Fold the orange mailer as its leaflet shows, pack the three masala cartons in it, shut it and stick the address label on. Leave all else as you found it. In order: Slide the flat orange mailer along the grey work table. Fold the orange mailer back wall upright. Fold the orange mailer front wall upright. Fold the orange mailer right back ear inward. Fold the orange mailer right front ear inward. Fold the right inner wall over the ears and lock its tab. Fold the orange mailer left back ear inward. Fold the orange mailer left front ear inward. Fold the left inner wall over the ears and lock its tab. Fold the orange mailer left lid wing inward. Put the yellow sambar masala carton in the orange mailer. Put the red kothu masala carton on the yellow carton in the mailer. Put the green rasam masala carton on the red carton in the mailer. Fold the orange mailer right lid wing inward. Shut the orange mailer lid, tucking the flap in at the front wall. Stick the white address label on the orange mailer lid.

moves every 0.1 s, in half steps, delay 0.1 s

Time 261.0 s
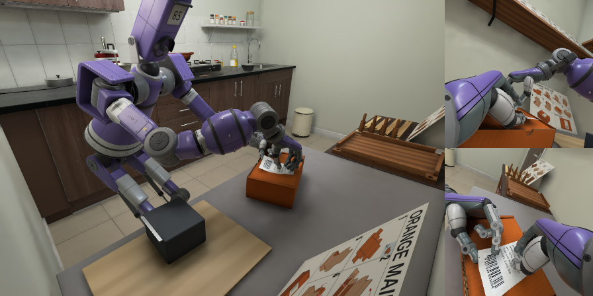C524 R550592421499600508594499533013t516534623i521563625m504562624r488565622e458565398 L538589433469523408429559538007t511470624i516438626m506457574r490459566e489597541

hold
hold
hold
Lt502500500
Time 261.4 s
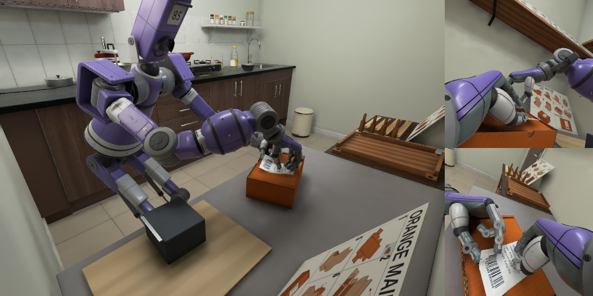C524 R550592421499600508594499533013t516534623i521563625m504562623r488565622e458565398 L539589433469523408429559538008t516470625i515438625m506456575r490459566e489597541

Rm500503502 L501500499501500504500
L501502499506500514500t502499500
L503504500508500520500t501499499
Ri500501501 L504504499510500521500
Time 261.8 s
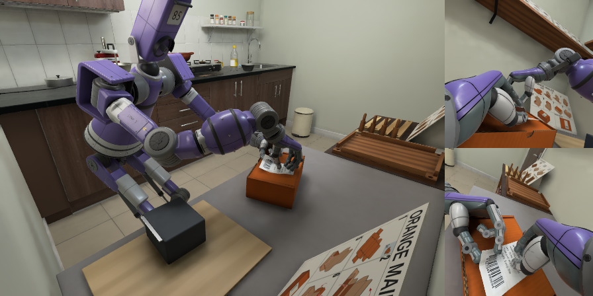C524 R550592421499600508594499533013t516534623i521563625m504562623r488565622e458565398 L539589433468523408425553540007t516469625i515438625m506456575r490459566e491594543

L504504499510500521500t500500499
Rt499495502 L504504499510500521500t499500500
L504504499510500521500
L504504499511500520500t498500501e537454520
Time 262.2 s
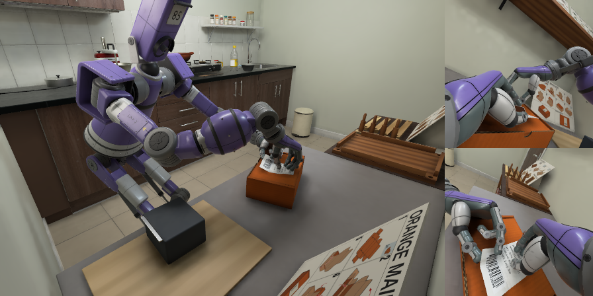C524 R550592421499600508594498533013t516534623i521563625m504562624r488565622e458565398 L539589432464524410419540543007t517469624i515438625m506456575r490459566e495590546

L504504499511500520500
L504506499511500520500t498498500e534448514
L504506499510500521500t499495499i500504499m500500499
L504508499511500523500i501505499m500500497r500500497
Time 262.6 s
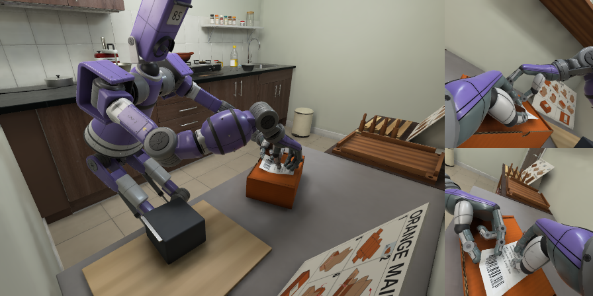C524 R550592421499600508594499533013t516535624i521563625m504562624r488565622e458565398 L540590432460525412414522546008t516470625i515438625m506456575r490459566e504578550

L504508499510500518500t500494498
L501510499t499496499m500500497
Lt499497499i499500500m500500498r500500498
Lt498499500
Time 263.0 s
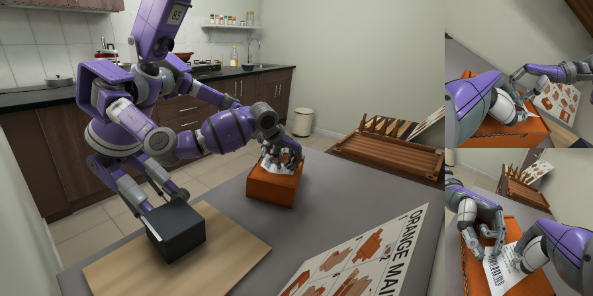C524 R550592421499600508594499533013t516535624i521563625m504562624r488565622e458565398 L540590432457525413412511547003t517467624i516443625m506456571r489459564e507573551

Li500499501r501501499
L497510500t499500500i500498500m500500501e501496501
L493510501t499499500i500499500r501501500
L490510504t499501500i499497500m500500502r501501501
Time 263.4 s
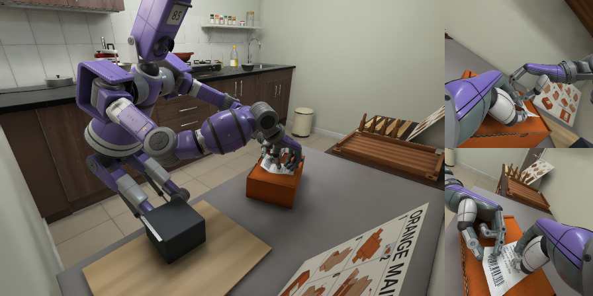C524 R550592421499600508594499533013t516535624i521563625m504562624r488565622e458565398 L540590432457525413412512547003t515467624i516442625m506456571r489459564e507571551

L487510504m500500502r501501502
L501502499500500500500m500500502
Lt502504501m500500502r501501501
Lr501501500
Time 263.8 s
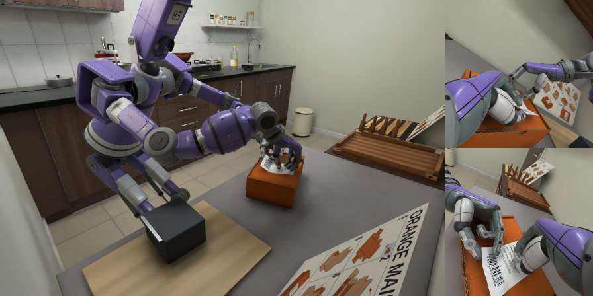C524 R550592421499600508594499533013t516535624i521563625m504562624r488565622e458565398 L539589433457526413413512547004t514467624i515439625m506456573r490460566e507571552

Lt502503501
hold
Lt501501500
Lt500499500
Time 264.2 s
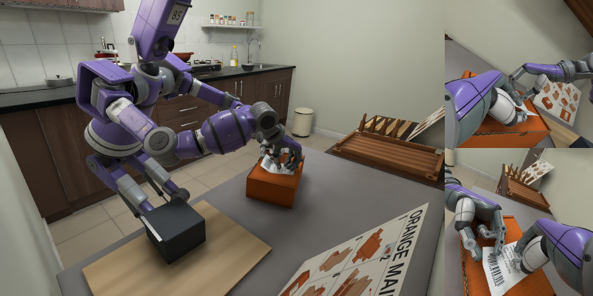C524 R550592421499600508594499533013t516535624i521563625m504562624r488565622e458565398 L539589433458526413412512547007t516469625i515439625m507456574r490460567e507571552

L500498503
L496490507t499499500
L489482514
L484478521r499500500
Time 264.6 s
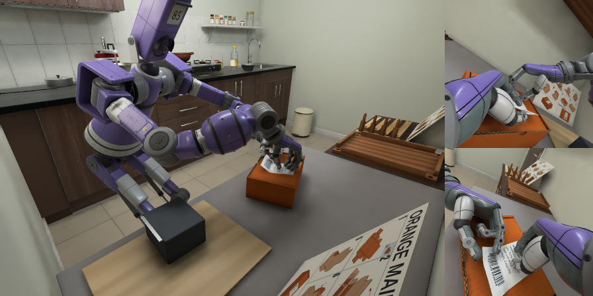C524 R550592421499600508594499533013t516535624i521563625m504562624r488565622e458564398 L539588434458526413412512546006t515468625i515439625m507456574r491460567e507569554

L487484515
hold
hold
hold
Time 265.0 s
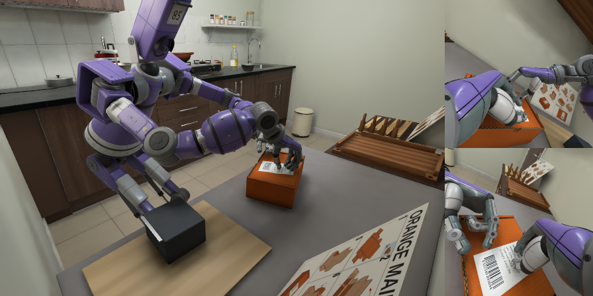C524 R550592421499600508594499533013t516535624i521563625m504562624r488565622e458564398 L536585436457526413412512546006t515468625i515439625m507456574r490460567e507567557

hold
L503502500
L504504499
hold
hold
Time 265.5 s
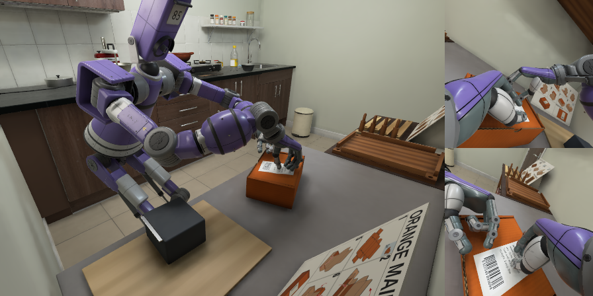C524 R550592421499600508594499533013t516535624i521563625m504562624r488565622e458564398 L537585436457526413412512547006t515468625i515439625m507456574r490460567e507567557

hold
L490486513
L479470527
L474462534
L474464534
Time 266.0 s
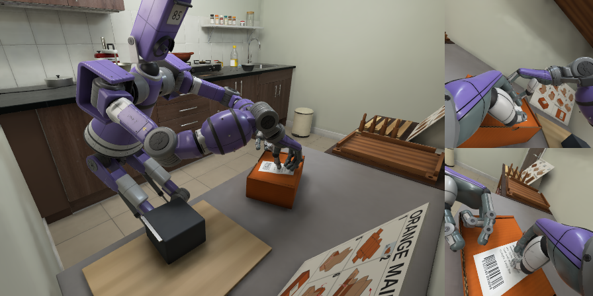C524 R550592421499600508594499533013t516534624i521563625m504562624r488565622e458564398 L533581440458526413412512546006t515468625i515439625m507456574r490460567e507562563

L471464542
L466464551
L464464555
L464464555
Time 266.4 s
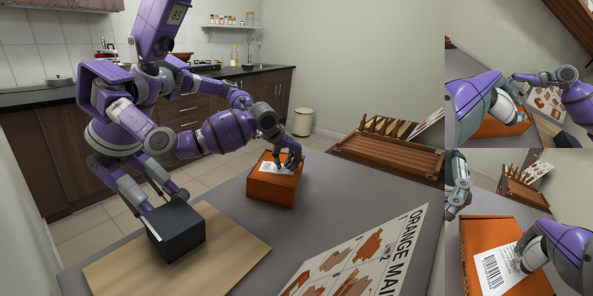C524 R550592421499600508594499533013t516534624i521563625m504562624r488565622e458564398 L526573450458526413412512546006t515468625i515439625m507456574r490460567e503555575

L457464562
L454470565
L471482542
L491494514
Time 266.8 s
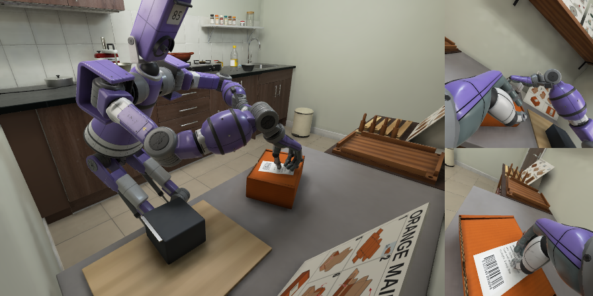C524 R550592421499600508594499533013t516535624i521563625m504562624r488565622e458565398 L517566463458526413412512546006t515468625i515439625m507456574r490460567e495548587

hold
hold
R500492500500500503500
R499484499
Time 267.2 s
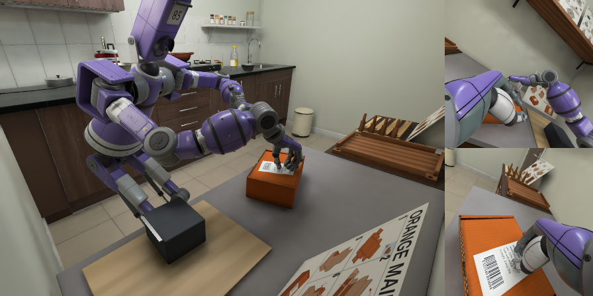C524 R550592421498600508594499533014t515534624i521563625m504562624r488565622e459564398 L517566464457526413412512546006t515468625i515439625m507456574r490460567e495548587

R499480499t500497500i500501500
R494484500
R483488506500490503500
R472494508500480503500
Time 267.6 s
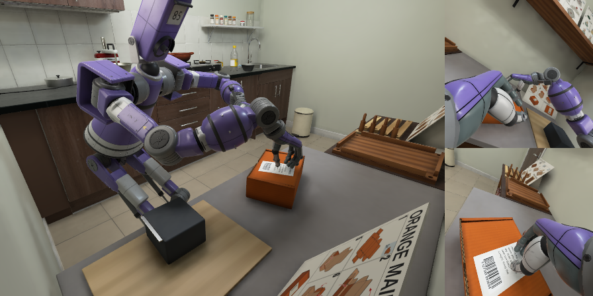C524 R549588421498600508594500533020t515529624i521564626m504565625r488565622e459563398 L517566464457526413412512547006t515468625i515439625m507456574r490460567e495548587

R465496510501478501500 L500500500
R465500510501480501500
R479508507500486503500
R491516503
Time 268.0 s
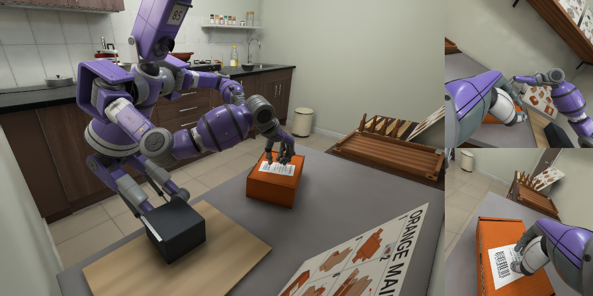C524 R542588423495600508588501547020t515529624i521564626m504565625r488565622e456564395 L517566464457526413412512547006t515468625i515439625m507456574r490460567e495548587

R500524500
R500528500
R500524500
R499516499
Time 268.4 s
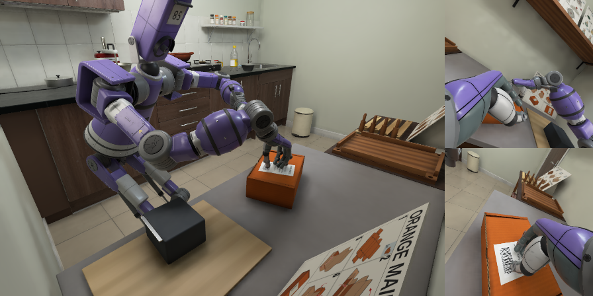C524 R542592423495600508587501548020t515529624i521564626m504564624r488565622e455566396 L517566464457526413412512547006t515468625i515439625m507456574r490460567e495548587

R499498499
R499480499
R500474500m500501501
R497478503500498500500
